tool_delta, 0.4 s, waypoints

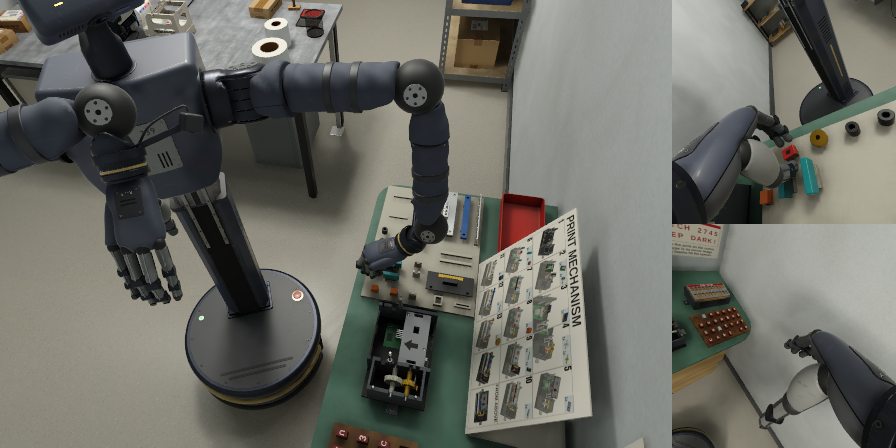R -284 544 373, 0 100 0, 22 0 -98, 96, tips 15 -12 123, 21 106 124, 4 106 125, -13 107 122, -28 104 102. L 30 986 623, -6 100 1, 100 6 -4, 28, tips 16 -25 124, 24 -68 126, 6 -68 126, -10 -40 66, -21 -39 60. Base. Camera 1020, -6 79 62, 100 8 0

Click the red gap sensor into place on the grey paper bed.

R500499500t500500500 L499499500500499499485t499492501i500510500m500510500l500500500 B500500500
